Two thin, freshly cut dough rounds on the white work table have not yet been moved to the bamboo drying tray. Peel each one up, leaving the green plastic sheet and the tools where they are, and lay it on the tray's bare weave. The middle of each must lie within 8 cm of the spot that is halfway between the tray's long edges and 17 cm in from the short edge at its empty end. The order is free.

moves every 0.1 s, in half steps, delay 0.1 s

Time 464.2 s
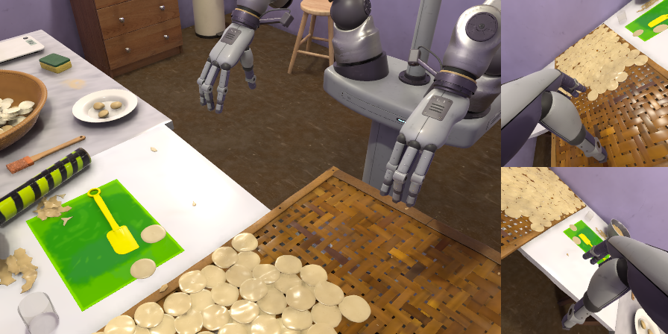C537 R481631483500600501435500424105t516488636i528615637m506616638r482616634 L561630408500600501565499576106t517512636i528385637m506384638r482384634

hold
Rm500498500
Rm500480500r501490502
Rm500458495r504459498
Rm500435476r506431479
Rm500440461r505430459
Rr503456463
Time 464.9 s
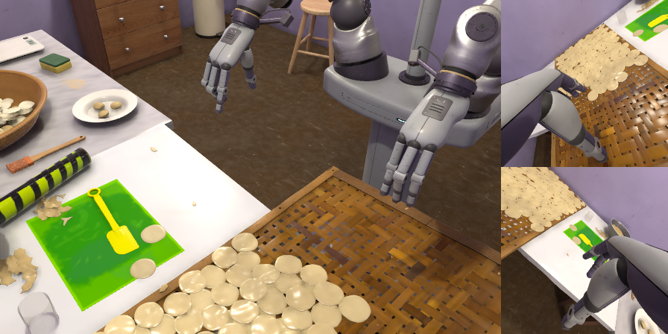C537 R482631483500600501435500424084t516488636i528615637m506562627r487563627 L561630408500600501565499576106t517512636i528385637m505384638r482384634

Rr501481472
Rr500494486
Ri500499500m500499498r500497492
R496502491501498502500t500506501i499494501 L504494496
R487508478501494506500t500511501i499488501 L511486490
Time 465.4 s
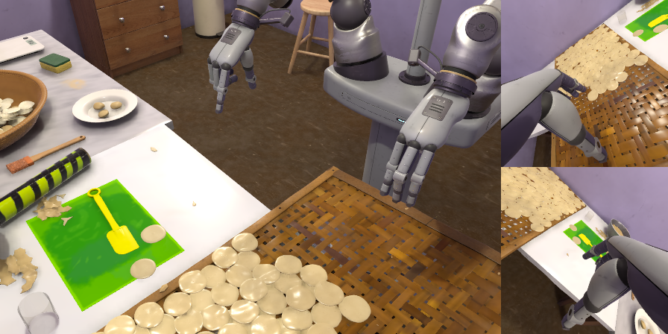C537 R481631482500600501435500424071t517488636i528614637m506537599r489531589 L561630408500600501565499576106t517512636i528385637m506384638r482384634

R476514461504490512500t500512501i499486501 L518474482
R465518448504486518500t500512500i499488500 L526464476
R463520438504482522500t500511500i499490500 L529460472
R458522434505480524500t500512500i499490500 L528464475
R457524432506480526500t500511500i499490500 L521470480
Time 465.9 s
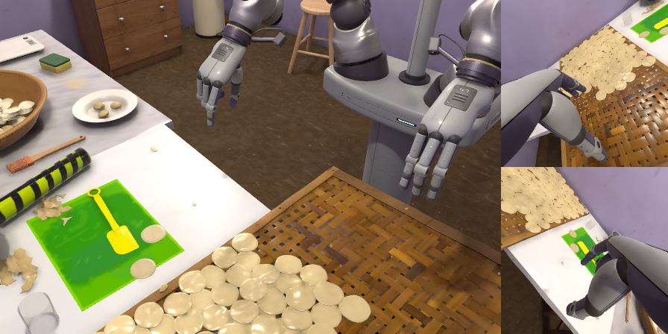C537 R473635470485599504446495416044t517506637i527596639m505537599r489531588 L567621402500600501565500576106t517512636i528385637m505384638r482384634

R457524436507478528500t500504500i500497500m500499499r500500499 L517478485
R458524438505478529500t500513499i499488499m500498496r500499496 L509486491
R461524439505478529500t500502500i500498500m500499500r500499500
R462526441504478527500t500506500i499492499m500500499r500499500
R462526443506478526500t500497500i500503500m500501502r500501502
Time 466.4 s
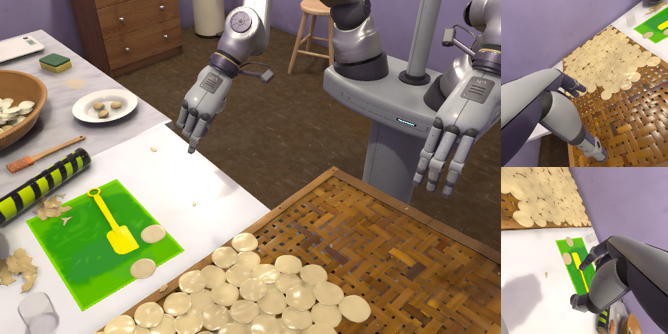C537 R460642453460591505466490407025t517518637i525584638m505535597r489530587 L570617400500600500565500576106t517512636i528385637m505384638r482384634

R463528443506478526500r500501501
R462528443505478529500t500497500
R463530443505478529500
R462532441504478527500 L502500499
R462534441506478526500
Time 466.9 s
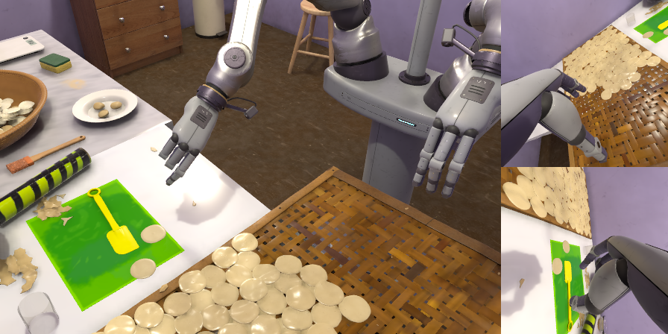C537 R449649437438578500488491401029t517515637i526586638m506536598r489531588 L570617400500600500565500576106t517512636i528385637m505384638r482384634

R462538441507476528500
R460542437505476529500
R456548435504478527500
R461550439504480522500
R467546447504484518500
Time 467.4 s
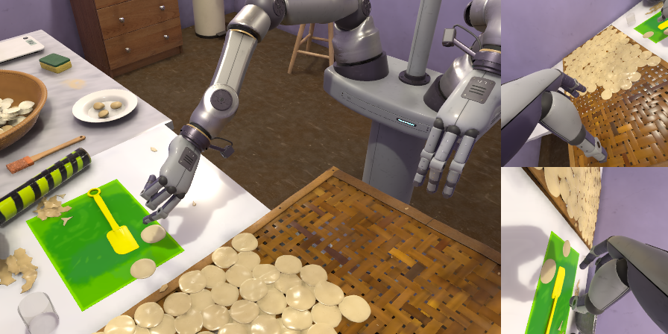C537 R437660420422562491510498401029t517515637i526587638m505536598r489531588 L570617399500600500565500576106t517512636i528385637m506384638r482384634

R475536459502490513500
R483528470
R489516483
hold
hold
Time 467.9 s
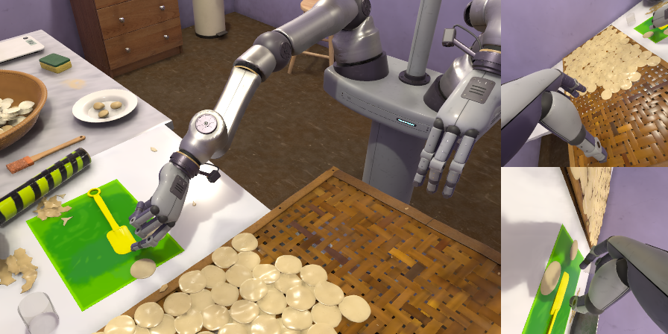C537 R432668413418556487516500401029t517515637i526587638m505536598r489531588 L570617399500600500565500576106t517512636i528385637m506384638r482384634

hold
hold
R496506497496500506500
R493516495494500514500
R491522496492500520500
R490520494491500522500
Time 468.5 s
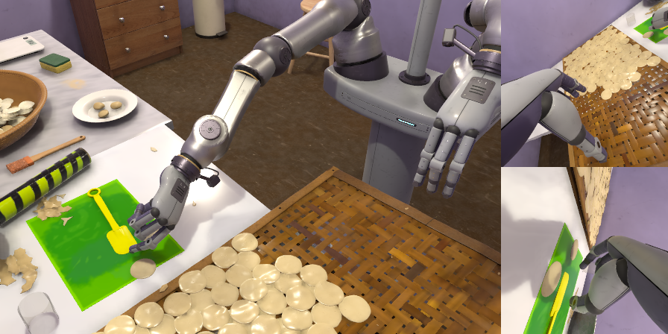C537 R431670412414550485516499401029t517515637i526587638m506536598r489531588 L570617399500600501565500576106t517512636i528385637m506384638r482384634

R491516496493500517500
hold
R498502501
R500504500
hold
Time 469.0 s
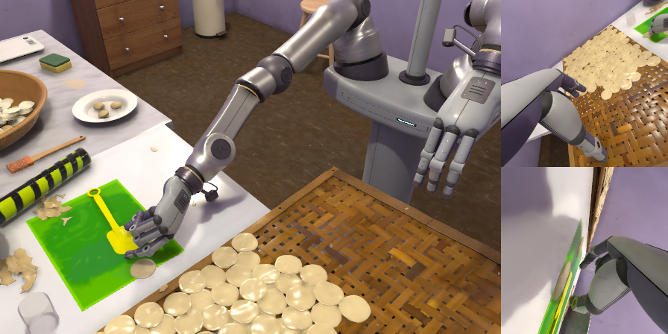C537 R430672411410541484516496401029t517515637i526587638m506536598r489531588 L570617399500600500565500576106t517512636i528385637m506384638r482384634

hold
hold
hold
R500502500
hold
R500502500
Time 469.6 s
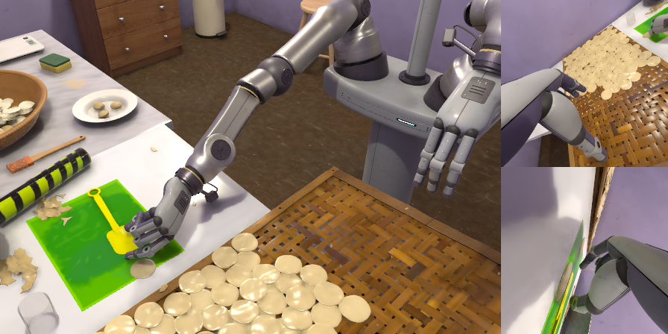C537 R430673411410541484516496401029t517515637i526587638m505536598r489531588 L570617399500600500565500576106t517512636i528385637m505384638r482384634

hold
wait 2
R500502500
R500504500
hold
hold
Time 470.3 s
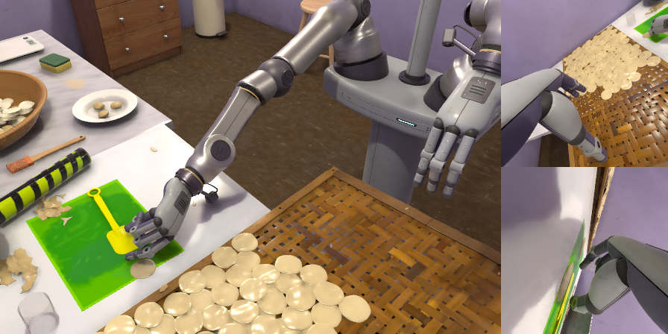C537 R430673411410541484516496401029t517515637i526587638m506536598r489531588 L570617399500600500565500576106t517512636i528385637m505384638r482384634

hold
hold
R500502500
R500504500
R500502500
hold
